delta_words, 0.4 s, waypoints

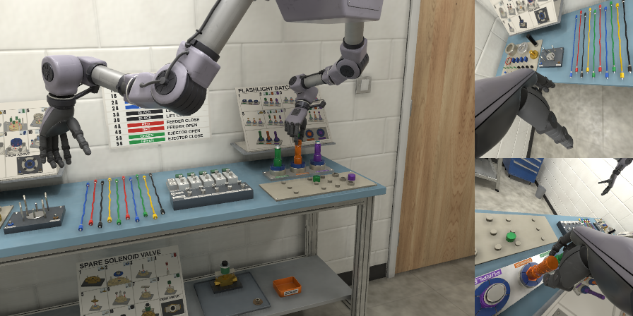R 248 394 1603, -1 100 1, -59 0 -80, 23, tips 15 20 124, 23 73 126, 5 44 74, -11 40 66, -27 38 59. L -431 262 963, 32 93 -19, 78 -37 -51, 96, tips 15 12 123, 26 -105 124, 5 -106 125, -16 -106 122, -40 -102 103. Base. Camera 1402, -1 28 96, 100 3 0

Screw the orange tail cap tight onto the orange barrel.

R left 2 up 1 near 4 ccw 46 tipright 1 open 1t500499500i500500500m500500500r500500500l500500500 L right 0 tipaway 0 B500500500
